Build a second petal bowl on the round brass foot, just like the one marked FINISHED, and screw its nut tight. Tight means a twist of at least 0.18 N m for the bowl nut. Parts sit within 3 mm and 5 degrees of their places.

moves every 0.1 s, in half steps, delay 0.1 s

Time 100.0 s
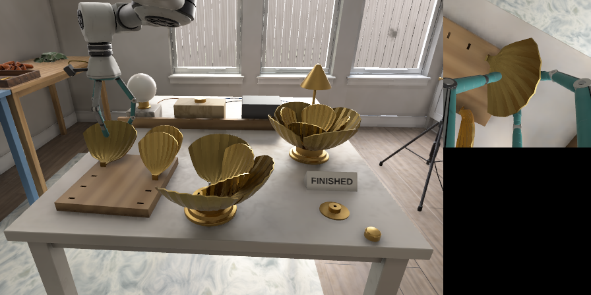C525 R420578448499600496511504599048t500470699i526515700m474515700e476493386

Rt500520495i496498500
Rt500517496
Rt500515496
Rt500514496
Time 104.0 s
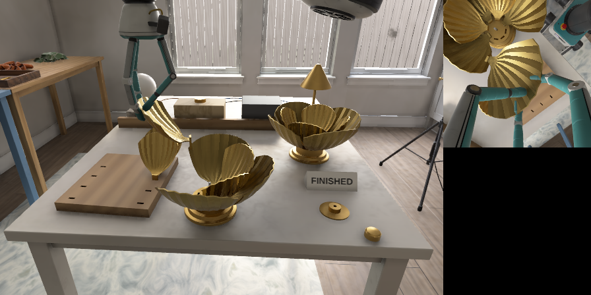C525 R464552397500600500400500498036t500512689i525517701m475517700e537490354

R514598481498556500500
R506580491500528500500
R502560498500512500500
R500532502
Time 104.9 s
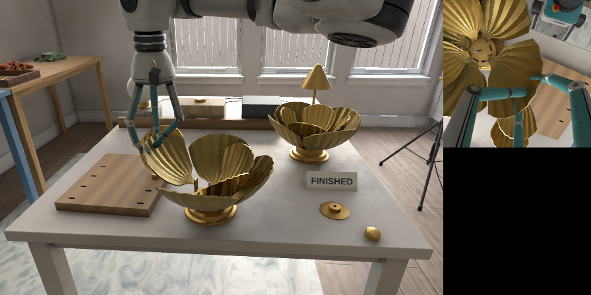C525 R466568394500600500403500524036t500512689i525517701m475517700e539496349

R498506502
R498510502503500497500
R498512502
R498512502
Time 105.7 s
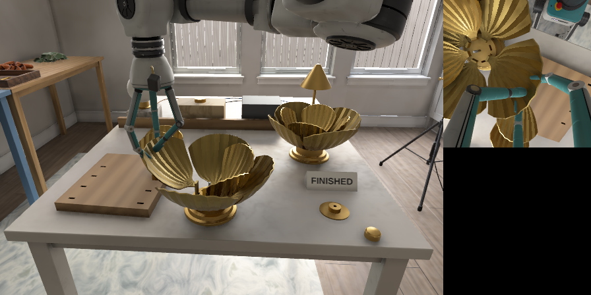C525 R466570394501600501403501524036t500512689i525517701m475517700e539497349

R500516502
R500516502
R500516502
R499516504
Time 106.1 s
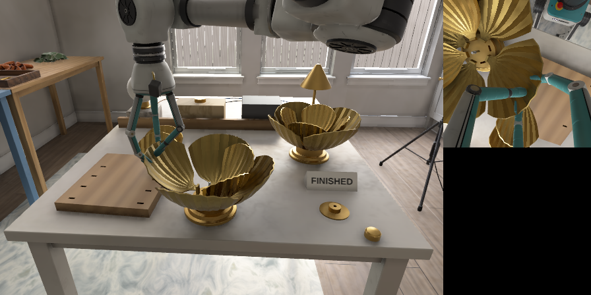C525 R467573394501600501403501524036t500512689i525517701m475517700e539498349

R499516504
hold
hold
hold
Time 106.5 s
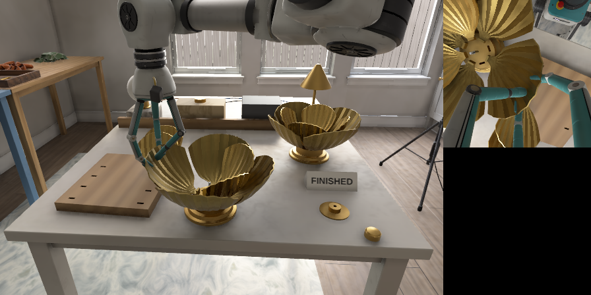C525 R467575394501600501403501524036t500512689i525517701m475517700e539499348

hold
Rt500506497i499498499m501498500
Rt500501500i500500501m500500501
Rt500499500i501500500m499500500
Rt500498500i501499500m499499499
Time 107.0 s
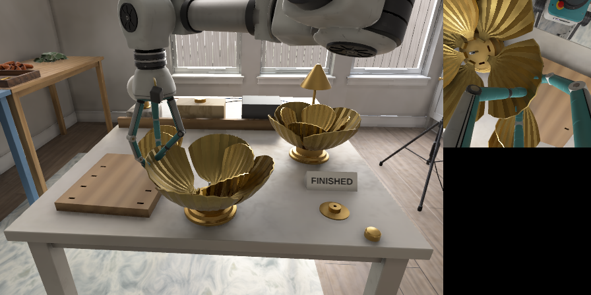C525 R467575394501600501403501524038t500511689i526519702m474519701e539499348

Rt500498500i502500499m498500499
R497504503t500497500i503501499m497500499
Rt500478506i507502499m492502500
Rt500463508i510504499m488504500
R498502502t500463507i511504499m487505500
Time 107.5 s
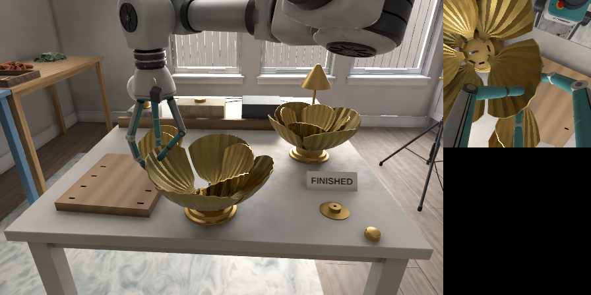C525 R467575394501600501403501524041t500495694i532520700m468521700e539499348

Rt500477504i506503500m492503500
Rt500490502i501500500m498500500
Rt500496501i498498500m502498500
Ri497498499m504498499
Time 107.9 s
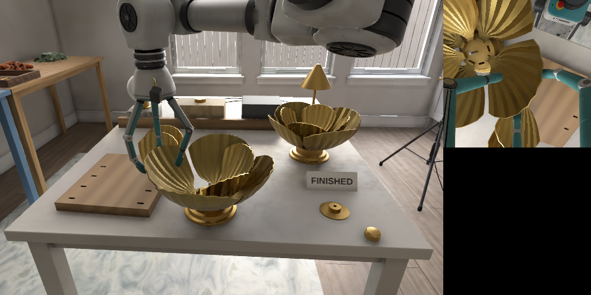C525 R467575394501600501403501524074t500464699i539523700m459524700e539499348

Ri496498500m504498500
Ri496498500m504498500
Ri496498500m504498500
Rm504498500
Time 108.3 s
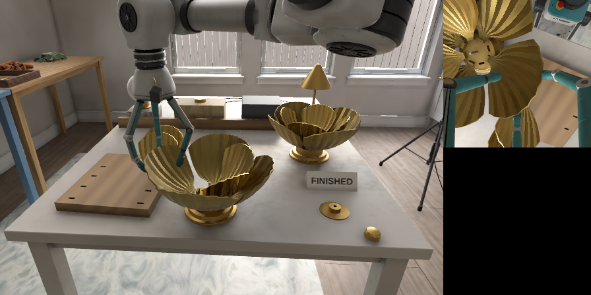C525 R467575394501600501403501524067t500463700i535520700m464521700e539499348

Rm503498500
R497504503
R495504503
R489492506
R478470508
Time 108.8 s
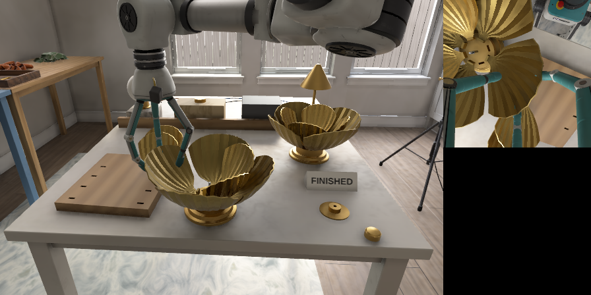C525 R466575394501600501403501524064t500463700i533520699m467519700e538499349

R466446513500492500500
R457432517500474500500
R458434524500446498500
R465444529500412498500
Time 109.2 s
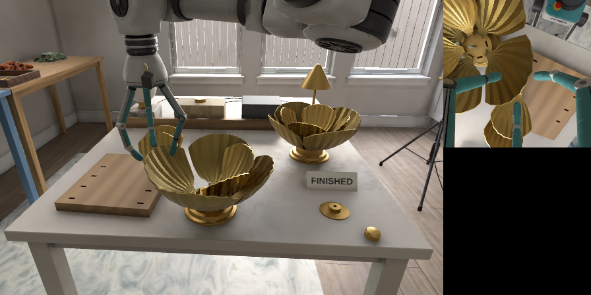C525 R461566396501600501401501515063t500463700i533519699m467519700e535497354

R475460531500388498500
R481474533500374498500
R487484532501368496500
R491488533501366496500
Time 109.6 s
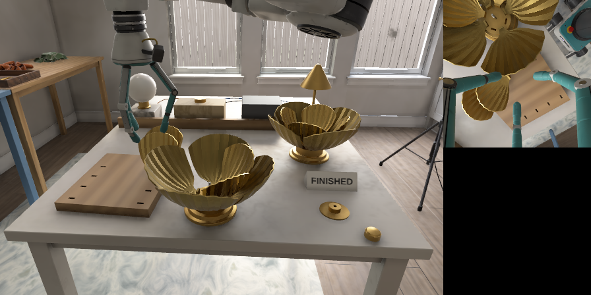C525 R457558401501600502412502452063t500463700i533519699m467519700e532493359

R493494533501366494500
R493496531501366494500
R495500532501366494500
R498502530501366494500e516474493
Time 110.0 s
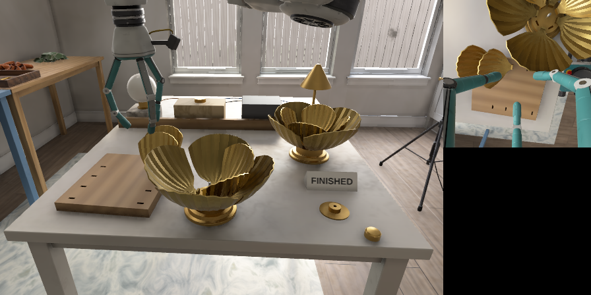C525 R456557406501600504473504404063t500463700i533519699m467519700e530490362

R500504531501366494500e516474493
R498504530501366494500
R500506531502366492500
R500508531502366492500
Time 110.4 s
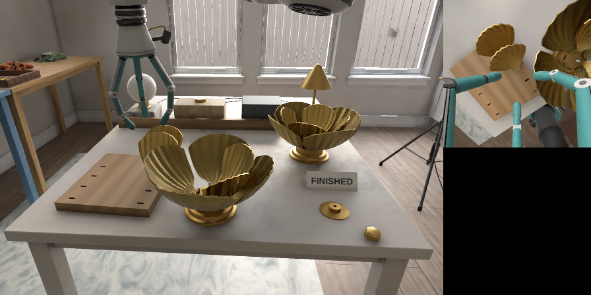C525 R456557411501600505550504414063t500463700i533519699m467519700e529487364

R500510531500366492500
R500512529500368492500
R500514529500366490500
R502514529502366490500
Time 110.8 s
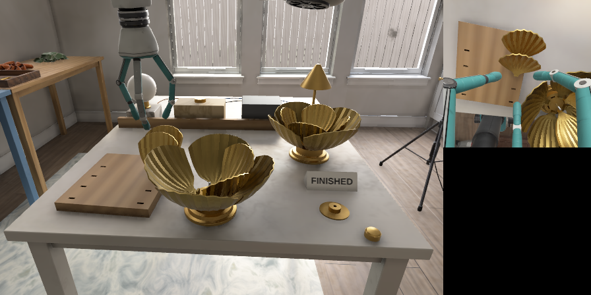C525 R456558415501600507597500475063t500463700i533519699m467519700e528485365

R502516529502366490500
R504516531502368490500
R504520529501368488500
R504522529501370488500
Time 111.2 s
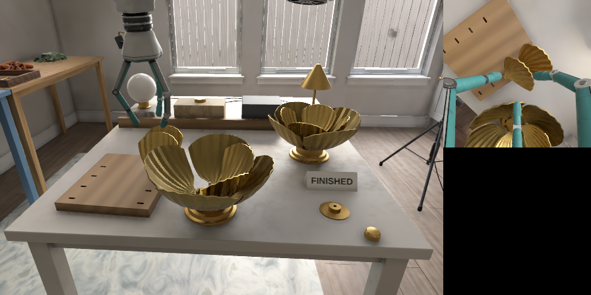C525 R457560420501600509586495551063t500463700i533519699m467519700e527484366

R502524527501378488500e514486491
R503526525500394490500
R502524521502416492500
R499526514501442494500
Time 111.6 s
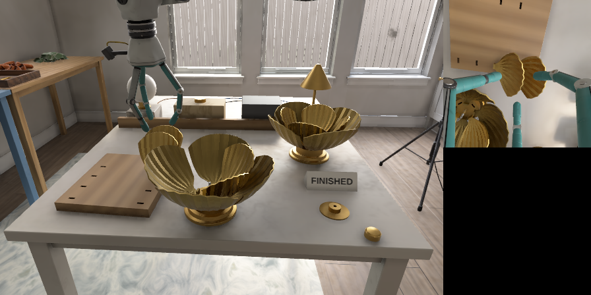C525 R458564424501600510532490594063t500463700i533519699m467519700e526483368

R498520508501466496500
R499514504500484498500
hold
hold
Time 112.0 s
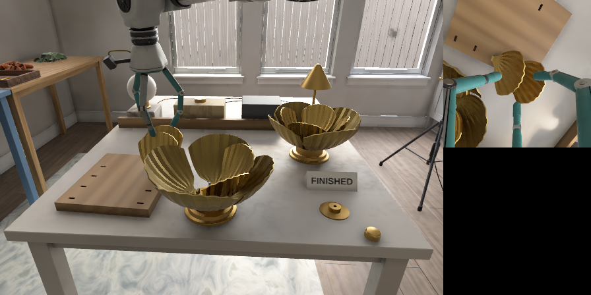C525 R458567425501599511512489599063t500463700i533519699m467519700e526484368

hold
R497520497
R497538493
R496550489
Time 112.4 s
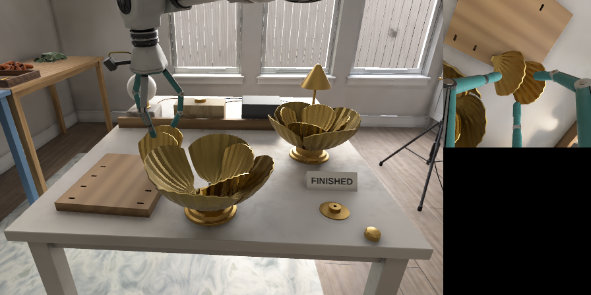C525 R458569425501599511512489599063t500463700i533519699m467519700e526485367

R496548489
R496540491
R497528493
R498516498
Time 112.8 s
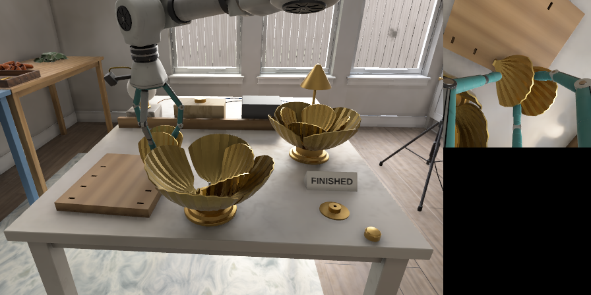C525 R458576423501599511512489599063t500463700i533519699m467519700e526488367

R498510500
hold
hold
hold
Rt500513500i490494500m510494500
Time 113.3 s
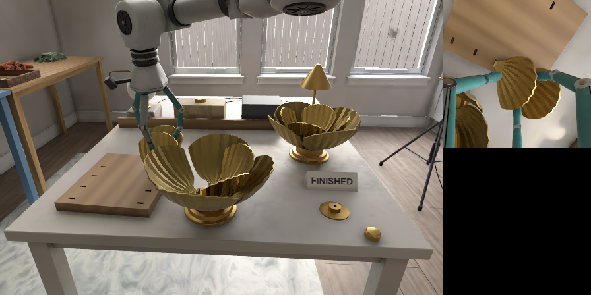C525 R458577422501599511512489599063t500463700i533519699m467519700e526488366

Rt500512500i488493500m512493500
Rt500520495
Rt500520494
Rt500518495
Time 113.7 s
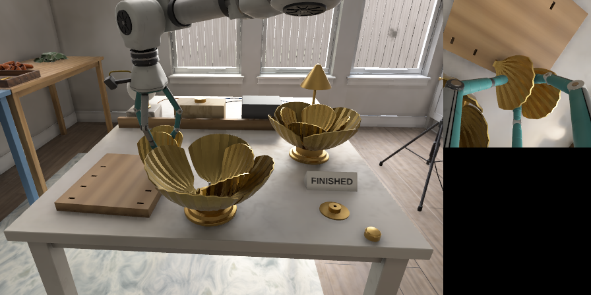C525 R458577422501599511512489599033t500482696i522513699m478513700e526488366

Rt500513497
Rt500513497
Rt500512497
Rt500512497
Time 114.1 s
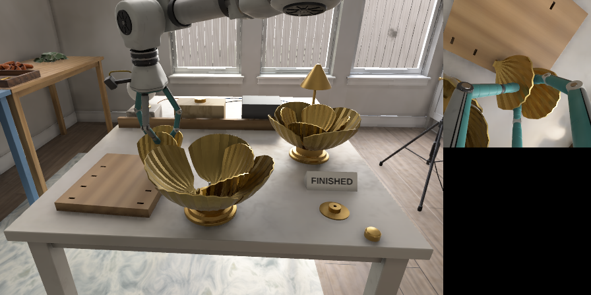C525 R458577422501599511512489599022t500503692i521513699m478512700e526488366

Rt500513496i500499500
Rt500514495i500496500m501497500
Rt500515492i499493499m502494498
Rt500517490i498489499m502490498
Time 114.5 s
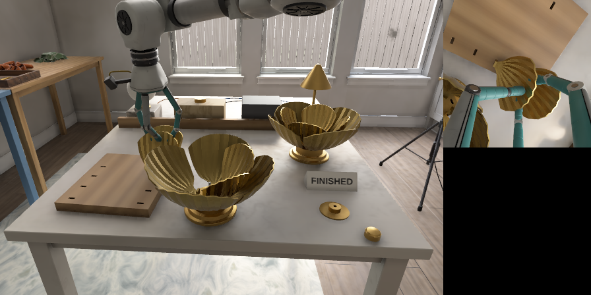C525 R458577422501599511512489599031t500510691i522516700m478516700e526488366

R497498503t500517489i497486497m503486497
R497480503t500517489i496483496m503482496
R497454505
R499414506
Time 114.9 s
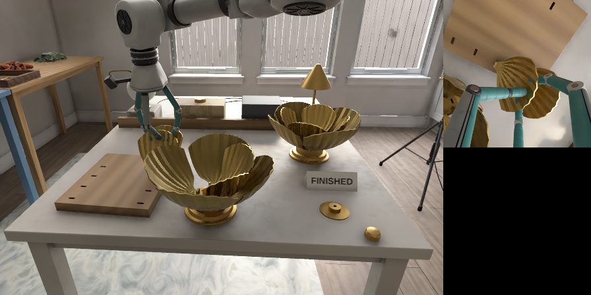C525 R458575422501599511512489599031t500512689i522516700m478515699e526487366

R501380506
R505356505500496500500t500512496i499496500m502496501
R508350500498492500500i498493499m503494500
R516366491498486500500i497489499m504490500
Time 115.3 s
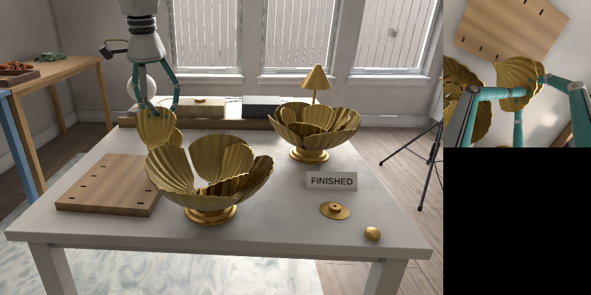C525 R459554423501599511511489599033t500512690i522517700m477517700e529477366

R526392483498478500500t500515492i495484497m506485498
R539436471500468500500t500517489i494480495m507480495
R551478462500460500500i493480495m506480495
R564532450502450500500
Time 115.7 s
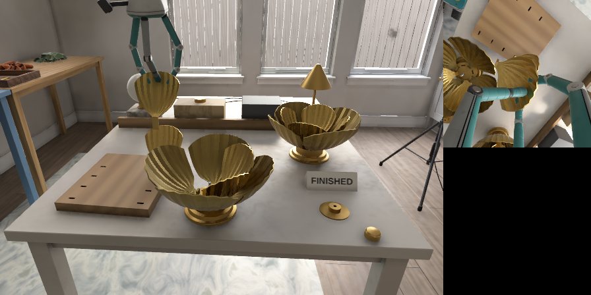C525 R464537419499599511497489599032t500512690i522516700m477516701e536472361

R573572444502444500500
R574606442502444500500
R567618447502448500500
R552614458502458500500
